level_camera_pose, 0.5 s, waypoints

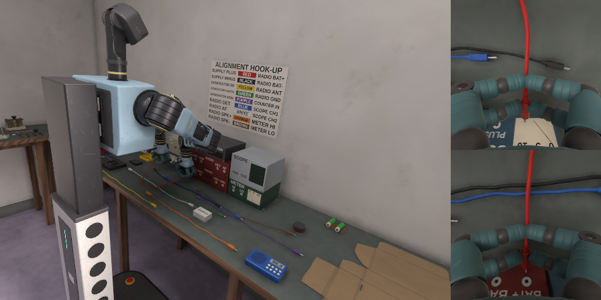R -161 603 1212, 3 100 3, -78 0 63, 0, tips 19 -5 107, 19 6 107, -19 11 107, -19 -10 107. L -316 576 1300, 3 100 3, -77 0 64, 0, tips 19 5 107, 19 -6 108, -19 -11 108, -19 10 107. Base. Camera 1403, 3 32 95, 100 -10 0
R460651553503600503422500563000t500500500i500500500m500500500r500500500 L421644575503600503423500564000t500500500i500500500m500500500r500500500 B500500500

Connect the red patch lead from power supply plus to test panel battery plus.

R461649555t500509493i500486488m500485488r500515488 Lt500491492i500515488m500516487r500485488
